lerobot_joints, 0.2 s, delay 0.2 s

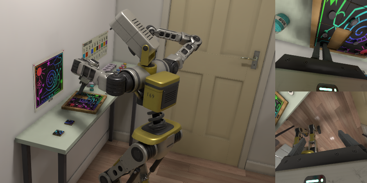R joints -4 107 34 130 -57 100 -131, 269 -300 257, 0 0 -100, 0 -100 0, 110. L joints 91 -2 -109 61 -102 76 98, 564 -3 36, 32 19 -93, -52 85 0, 11. Torso joints 353. Base. Camera -942 1292 904, 57 -72 -39, -76 -65 9
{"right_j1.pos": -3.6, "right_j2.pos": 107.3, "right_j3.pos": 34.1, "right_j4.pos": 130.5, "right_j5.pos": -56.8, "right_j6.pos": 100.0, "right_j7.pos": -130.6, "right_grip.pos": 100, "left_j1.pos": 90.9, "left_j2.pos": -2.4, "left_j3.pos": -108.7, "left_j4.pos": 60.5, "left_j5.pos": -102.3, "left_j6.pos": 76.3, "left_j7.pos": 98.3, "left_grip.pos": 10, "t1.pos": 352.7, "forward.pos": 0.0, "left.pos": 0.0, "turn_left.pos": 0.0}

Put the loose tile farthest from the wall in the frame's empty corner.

{"right_j1.pos": -3.7, "right_j2.pos": 107.4, "right_j3.pos": 34.1, "right_j4.pos": 130.5, "right_j5.pos": -56.8, "right_j6.pos": 99.9, "right_j7.pos": -130.6, "right_grip.pos": 100, "left_j1.pos": 90.5, "left_j2.pos": -2.7, "left_j3.pos": -108.9, "left_j4.pos": 59.8, "left_j5.pos": -102.4, "left_j6.pos": 76.2, "left_j7.pos": 98.4, "left_grip.pos": 23, "t1.pos": 352.7, "forward.pos": -0.1, "left.pos": 0.0, "turn_left.pos": 0.0}
